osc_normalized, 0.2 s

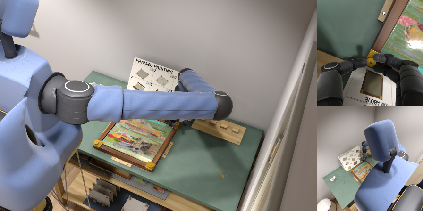R 706 -423 47, 0 0 -100, -36 93 0, 13, tips 0 -18 158, 15 16 161, -15 19 161. Base. Camera -650 -860 1571, 66 27 -70, 43 -90 5

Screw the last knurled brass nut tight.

[-0.011, -0.004, 0.000, 0.007, 0.005, -0.587, 1.00, 0.000, 0.000, 0.000, 0.000, 0.000, 0.000, 0.000, 0.000, 0.000, 0.000, 0.000, 0.000]
